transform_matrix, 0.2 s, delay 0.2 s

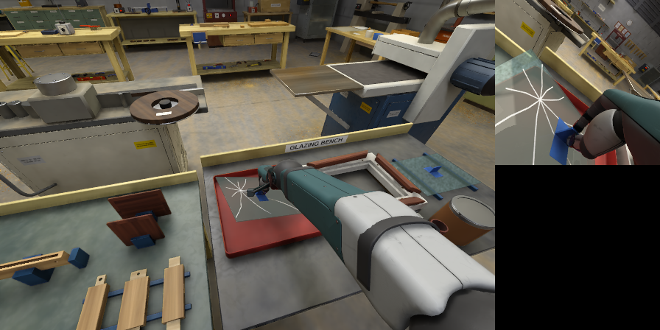R 255 589 98, -1 8 -100, 38 92 7, 0, tips 14 41 123, 17 51 125, 6 45 63. Base. Head 59 43. Camera -17 245 622, 38 62 -68, 85 -52 0
matrix: -0.924 0.383 -0.009 0.255 0.381 0.921 0.079 0.589 0.038 0.069 -0.997 0.098; gripper: 0.000; thumb: 0.014 0.041 0.123; index: 0.017 0.051 0.125; middle: 0.006 0.045 0.063
base: 0.000 0.000 0.000
head: 1.024 0.750

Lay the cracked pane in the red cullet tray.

matrix: -0.924 0.383 -0.010 0.255 0.381 0.921 0.080 0.589 0.040 0.070 -0.997 0.065; thumb: 0.021 0.073 0.106; index: 0.024 0.020 0.104
